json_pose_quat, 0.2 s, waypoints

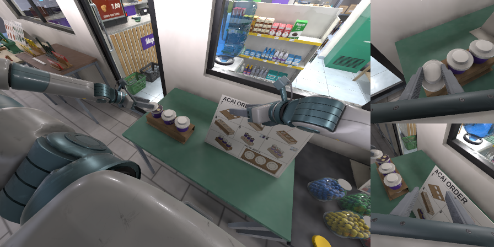R 570 46 301, 51 57 -64, 75 -66 1, 72. L 484 528 169, 72 -26 -65, -34 -94 1, 48. Base. Head 32 50. Camera 119 43 670, 54 34 -77, 53 -85 0
{"right": {"position": [0.570, 0.046, 0.301], "rotation": [0.172, -0.824, -0.377, -0.386], "gripper": 0.072}, "left": {"position": [0.484, 0.528, 0.169], "rotation": [0.075, 0.894, -0.154, 0.413], "gripper": 0.048}, "base": [0.000, 0.000, 0.000], "head": [0.561, 0.878]}

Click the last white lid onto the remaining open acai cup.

{"left": {"position": [0.511, 0.519, 0.160], "rotation": [0.074, 0.894, -0.153, 0.414], "gripper": 0.045}, "head": [0.560, 0.878]}
